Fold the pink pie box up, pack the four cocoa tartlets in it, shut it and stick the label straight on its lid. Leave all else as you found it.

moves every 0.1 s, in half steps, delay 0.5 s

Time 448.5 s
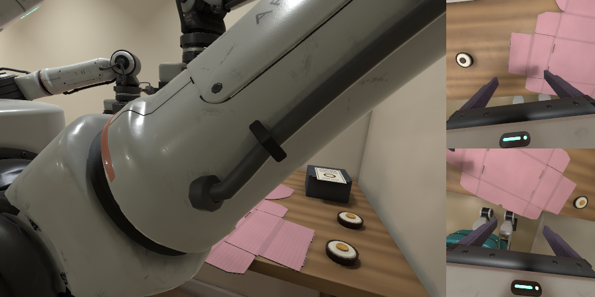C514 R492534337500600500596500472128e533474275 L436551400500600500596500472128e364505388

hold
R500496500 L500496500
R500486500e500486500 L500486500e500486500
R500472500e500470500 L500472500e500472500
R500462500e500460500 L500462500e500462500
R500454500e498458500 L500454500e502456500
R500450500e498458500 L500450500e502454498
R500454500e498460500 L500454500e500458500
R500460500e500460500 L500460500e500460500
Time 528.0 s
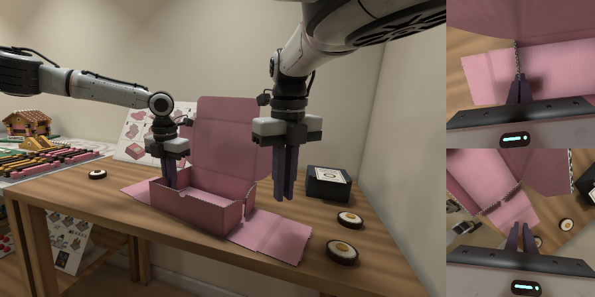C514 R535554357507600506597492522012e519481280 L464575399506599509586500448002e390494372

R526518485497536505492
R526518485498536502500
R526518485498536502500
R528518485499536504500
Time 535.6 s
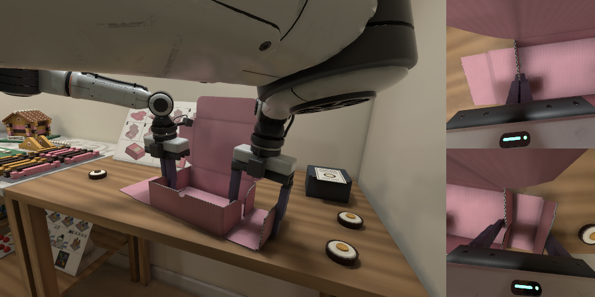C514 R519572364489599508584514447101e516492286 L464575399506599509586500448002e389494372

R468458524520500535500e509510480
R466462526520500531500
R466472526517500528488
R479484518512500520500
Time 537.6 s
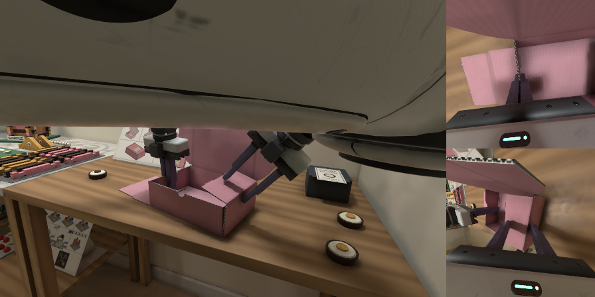C514 R509555370447578534566563459058e522497277 L463575400506599509586500448002e389494372

R500514512489504471500e489470516
R504518513490504467500e485464521
R507520517492504465497
R509522519496504464500
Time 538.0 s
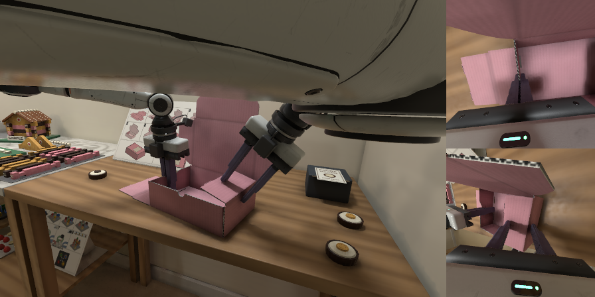C514 R508556371456585528572553455058e520494279 L463575400506599509586500448002e389494372

R512522520500504465500
R514522522502504465500
R516520522506502466494
R518518521515502469500
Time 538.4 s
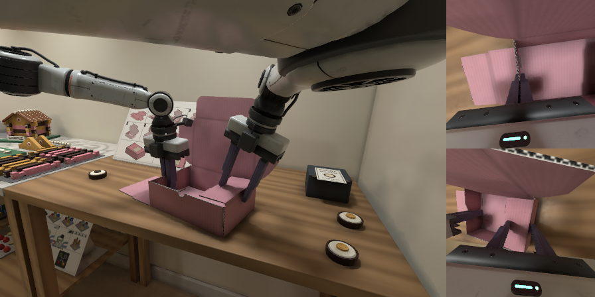C514 R508559373478595522581530449058e518488284 L463575400506599509586500448002e389494372

R518518523524502472495
R520518521529500477500
R517516519531500480496
R517514515531500480500e513498482
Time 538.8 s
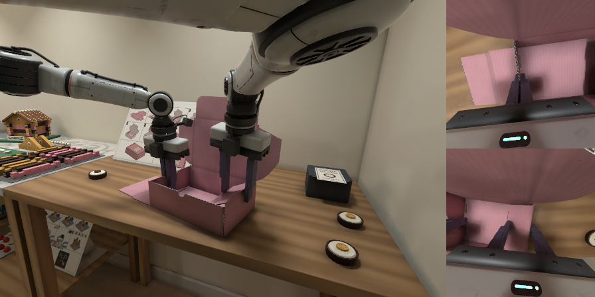C514 R511562376506597522584507447052e514483289 L463575400506599509586500448002e389494372

R515516514532500482494e512508486
R512514510530500483500e514522485
R512514508529500481493e514532485
R511512504531500480500e512542488
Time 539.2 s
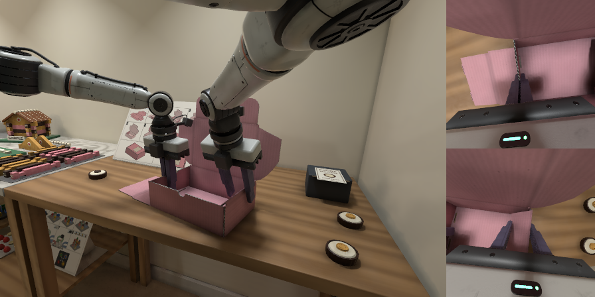C514 R514565380525589539584499446044e515481287 L463575400506599509586500448002e389494372

R507514503528500483488e512546486
R510516498516502489500e507536493
R508518499506502497490e503518495
R512524500500502500500e502514500
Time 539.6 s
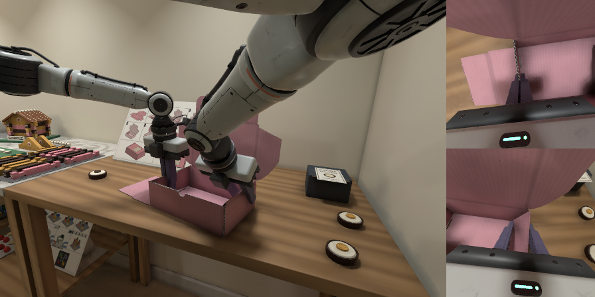C514 R517567383538570561585500447033e518484282 L463575400506599509586500448002e389494372

R515530504500502498500e499514506
R513528504498502500491e497512505
R511520502496502501491
R507518505498502500493
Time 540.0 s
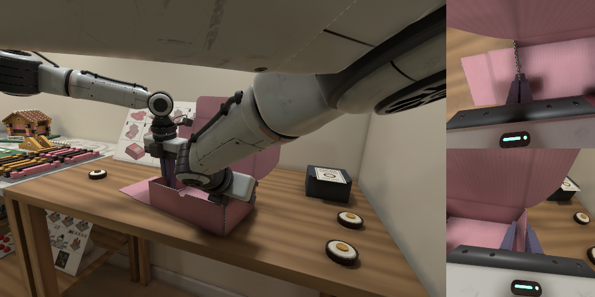C514 R519567382543556570585501447020e521490279 L463575400506599509586500448002e389494372

R507518505498502500494
R505516505498502500495
R505516505498502500495
R505520505500502500500
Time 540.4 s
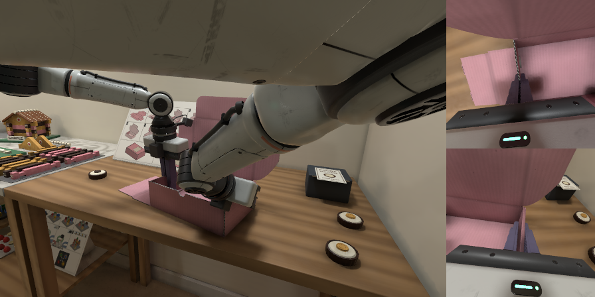C514 R520569382544556571585500447012e521491279 L463575400506599509586500448002e389494372

R505526507502502498500
R505534507504502497500
R505542507507502495500
R505544507507502495504
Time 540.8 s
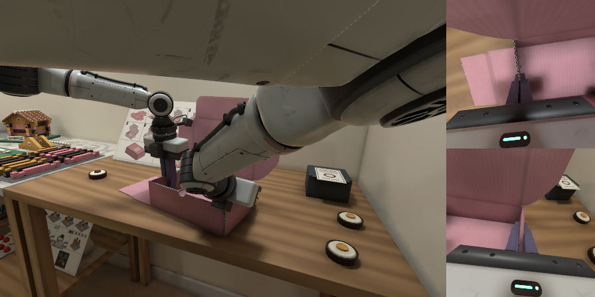C514 R520569382543556571585500448009e521492279 L463575400506599509586500448002e389494372

R505546507
R505546507506502497508
hold
R505542505503502493514
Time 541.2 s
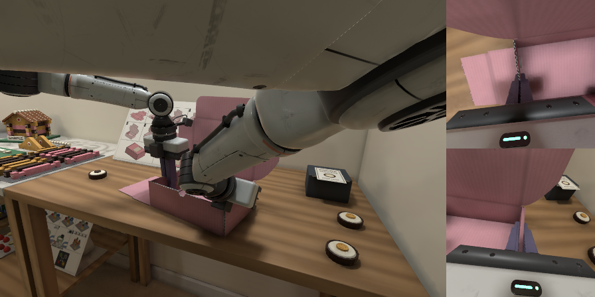C514 R520569382544555571585500447009e521492279 L463575400506599509586500448002e390494372

R509536505502500487506
R513534504500502478510
R520532499494504466500e484538523
R520532499495504468500e484540523
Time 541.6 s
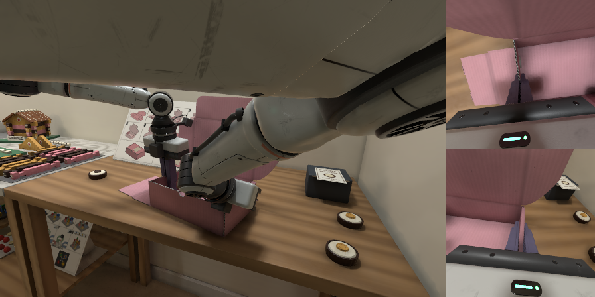C514 R520570382544555571585501447010e521493279 L463575400506599509586500448002e390494372

R516534501501506480500e488540514
Re490540512
hold
hold
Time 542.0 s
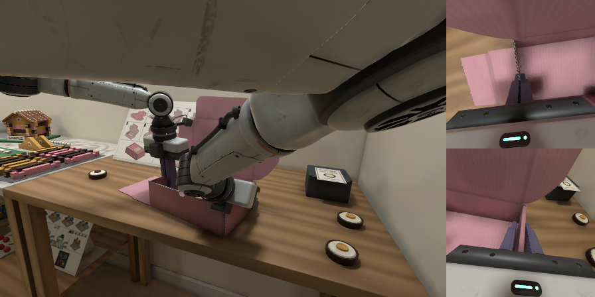C514 R521571382546556569586492449016e520493280 L463575400506599509586500448002e390494372

hold
R509532505511506496493
R505530507517506505486
R504528510518506511500 L502518498
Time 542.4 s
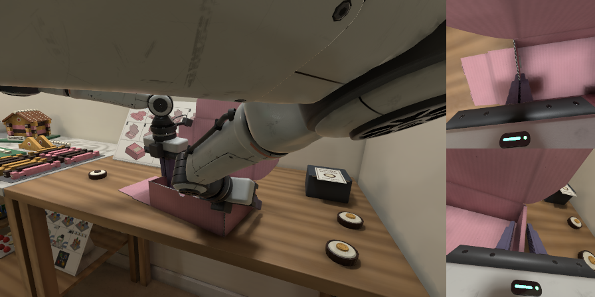C514 R521571381550556567585484450034e519494281 L463575400506599509586500448002e390494372

R504526510518506511466 L502506498498500500528
R505524507515506504500 L502504498
L502504500
hold
hold
